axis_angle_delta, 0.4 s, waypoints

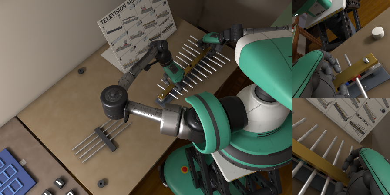R 500 -70 859, 0 1 -100, 87 49 0, 15, tips 17 25 106, 17 68 107, 6 43 74, -10 40 63, -22 39 58. L 359 173 859, 0 0 -100, 87 50 0, 15, tips 17 -25 107, 17 -68 108, 6 -43 73, -10 -41 63, -22 -40 56. Base. Camera -168 480 1835, 46 -16 -87, -32 -95 0

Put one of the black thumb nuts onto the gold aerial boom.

right position: 0.1 0.0 2.6; gripper: 1.6; thumb: 0.0 -0.1 0.0; index: 0.0 0.0 0.0; middle: 0.0 0.0 0.0; ring: 0.0 0.0 0.3; little: 0.0 0.0 0.1
left position: 0.1 0.0 2.7; gripper: 1.6; thumb: 0.0 0.0 0.0; index: 0.0 0.0 0.0; middle: 0.0 0.0 0.1; ring: 0.0 0.0 0.2; little: 0.0 0.0 0.3
base: 0.0 0.0 0.0
